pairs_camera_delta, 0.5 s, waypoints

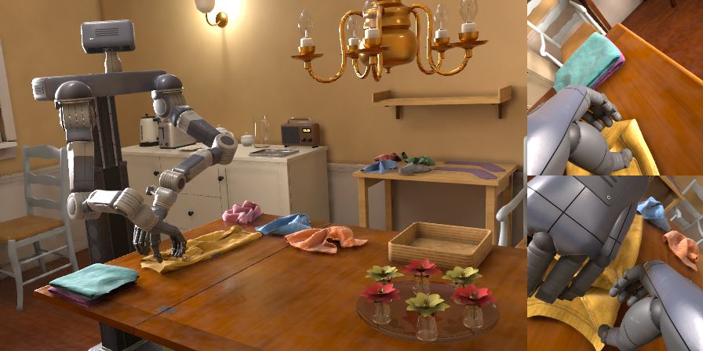R -303 254 1685, 10 97 22, 69 -23 69, 40, tips 15 19 124, 21 74 125, 4 75 125, -13 75 121, -28 77 109. L -379 242 1769, 7 98 20, 68 -19 71, 40, tips 15 -19 124, 21 -74 125, 4 -74 125, -13 -75 122, -27 -77 109. Base. Camera 1362, -7 -98 -19

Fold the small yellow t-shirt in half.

R: position x=+3 y=+26 z=+5 rotation rx=+0.9 ry=+0.2 rz=-0.8 grip=-1 thumb thumb_x=+0 thumb_y=+0 thumb_z=+0 index index_x=+0 index_y=-1 index_z=+0 middle middle_x=+0 middle_y=+1 middle_z=+0 ring ring_x=+0 ring_y=+0 ring_z=+0 little little_x=+0 little_y=+0 little_z=+0 | L: position x=+1 y=+27 z=+3 rotation rx=+0.9 ry=+0.1 rz=-0.9 thumb thumb_x=+0 thumb_y=+0 thumb_z=+0 index index_x=+0 index_y=+1 index_z=+0 middle middle_x=+0 middle_y=+0 middle_z=+0 ring ring_x=+0 ring_y=+0 ring_z=+0 little little_x=+0 little_y=+0 little_z=+0 | base forward=+0 left=+0 turn_left=+0.0
